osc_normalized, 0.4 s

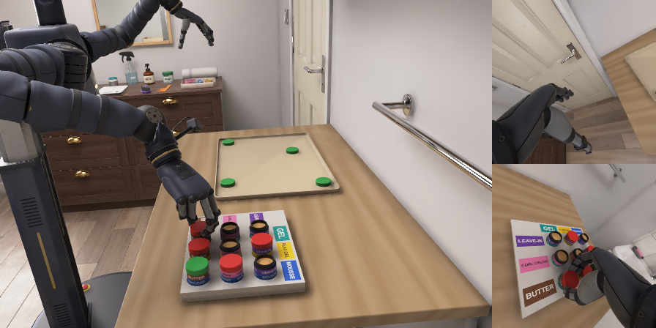R 293 -575 58, 0 0 -100, 49 -87 0, 33, tips 16 23 124, 24 71 126, 6 71 125, -10 43 56, -22 42 51. L 495 269 320, 0 0 -100, -100 0 0, 96, tips 15 12 123, 21 -106 124, 4 -106 125, -13 -107 122, -28 -104 102. Base. Camera 183 -1261 467, 28 88 -38, 95 -32 -6

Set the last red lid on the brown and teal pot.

[0.000, 0.000, 0.000, 0.000, 0.000, 0.000, 0.06, -0.007, -0.142, 0.020, 0.007, 0.093, 0.012, -0.001, 0.087, 0.013, 0.000, -0.003, 0.012, -0.003, -0.001, 0.008, 0.000, 0.000, 0.000, 0.000, 0.000, 0.000, -1.00, 0.000, 0.000, 0.000, 0.000, 0.000, 0.000, 0.000, 0.000, 0.000, 0.000, 0.000, 0.000, 0.000, 0.000, 0.000, 0.000, 0.000, 0.000]
